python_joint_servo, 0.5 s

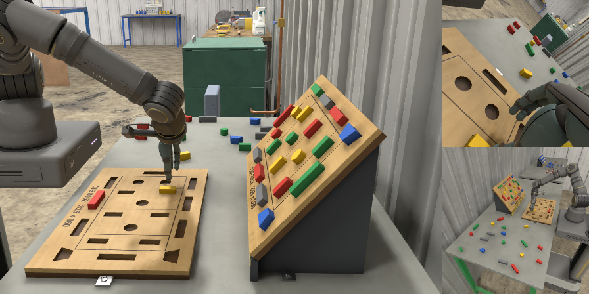R joints 70 53 56 103 -7 59 -106, 414 -74 62, -2 2 -100, 1 100 2, 44, tips 13 11 105, 18 67 105, 4 68 105. Torso joints 592. Base. Camera 564 -933 433, -4 94 -34, 100 4 -1
arm.servo_j([1.225, 0.917, 0.972, 1.789, -0.128, 1.030, -1.855])
arm.gripper.move(0.044)
arm.move_thumb(0.013, 0.011, 0.105)
arm.move_index(0.018, 0.067, 0.105)
arm.move_middle(0.004, 0.068, 0.105)
torso.move(0.592)
base.move(0.000, 0.000, 0.000)

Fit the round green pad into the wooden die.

arm.servo_j([0.928, 0.879, 1.008, 1.841, -0.079, 0.816, -1.606])
arm.gripper.move(0.046)
arm.move_thumb(0.013, 0.010, 0.104)
arm.move_index(0.018, 0.068, 0.105)
